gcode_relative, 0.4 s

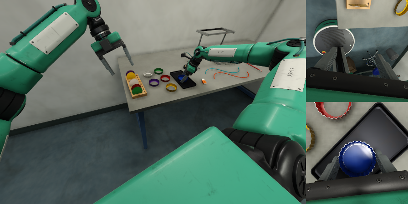R 596 -577 19, 26 25 -93, 71 -70 0, 79. L 559 -133 240, -34 -25 -91, -24 -91 34, 88. Camera 124 -43 466, 59 -34 -73, -50 -87 0

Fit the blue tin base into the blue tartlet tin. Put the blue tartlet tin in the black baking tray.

T1 G91 G1 X-0.2 Y0.8 Z0.2 A0.0 B0.0 C0.0 S93.8
